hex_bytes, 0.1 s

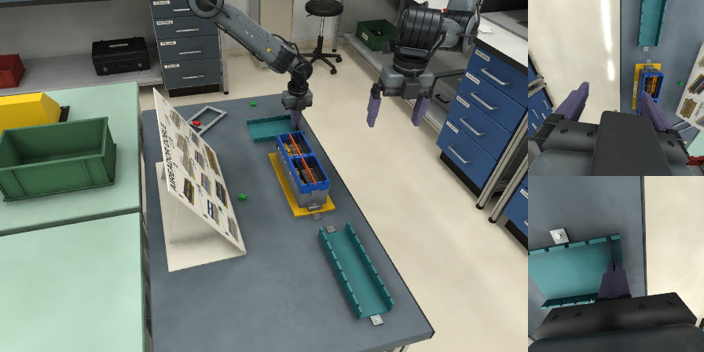R 120 758 1119, 1 100 0, 97 -1 26, 2. L 301 477 721, 0 100 0, -100 0 -5, 94. Base. Camera 1631, 1 67 74, 100 -1 0

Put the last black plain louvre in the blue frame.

8008017A680280080BFFF800800800800800800000800800800
